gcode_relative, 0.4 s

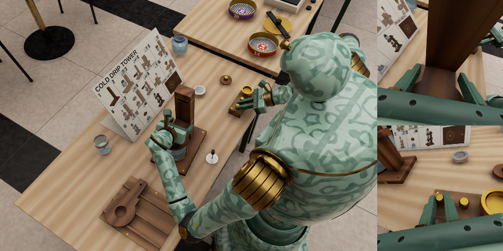R 385 -207 53, 73 47 -50, 54 -84 -1, 17. L 472 86 148, 24 -79 -57, -96 -29 0, 76. Base. Camera 16 566 1144, 36 -41 -84, -75 -66 0

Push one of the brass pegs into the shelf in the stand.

T1 G91 G1 X-0.5 Y-0.7 Z9.8 A0.0 B0.0 C0.0 S6.4
T2 G91 G1 X-2.7 Y7.9 Z5.6 A0.0 B0.0 C0.0 S76.9
